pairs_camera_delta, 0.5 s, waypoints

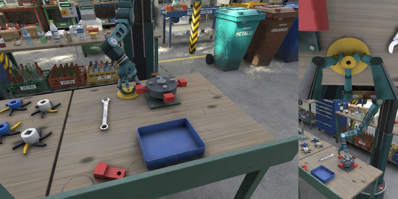R -109 -50 891, 2 83 56, -97 -12 21, 31, tips 0 -24 151, 20 12 151, -21 12 152. Base. Camera 478, -3 -82 -57

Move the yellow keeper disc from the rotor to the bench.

position x=+0 y=+0 z=+0 rotation rx=-0.1 ry=+0.0 rz=+0.0 grip=+7 thumb thumb_x=+0 thumb_y=-4 thumb_z=+0 index index_x=+2 index_y=+2 index_z=+0 middle middle_x=-4 middle_y=+2 middle_z=+1 | base forward=+0 left=+0 turn_left=+0.0
